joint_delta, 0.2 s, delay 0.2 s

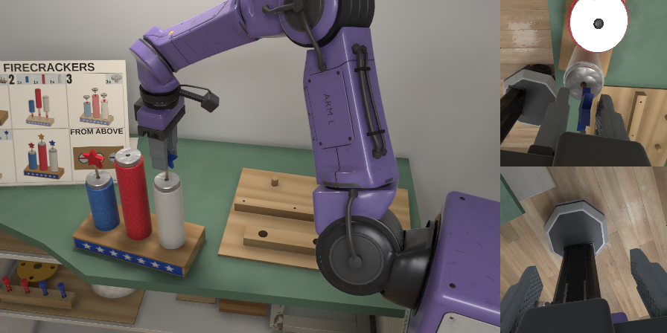R joints 128 46 85 127 88 113 -136, 325 -108 362, 0 0 -100, 0 -100 0, 94. L joints 152 17 -64 99 38 -66 36, 282 641 266, -2 1 -100, 100 6 -2, 30. Torso joints 829. Base. Camera -399 226 894, 73 26 -64, 36 -93 3

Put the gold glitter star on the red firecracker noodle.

R500500500499500500500500 L524454494496508437547500 B500500500
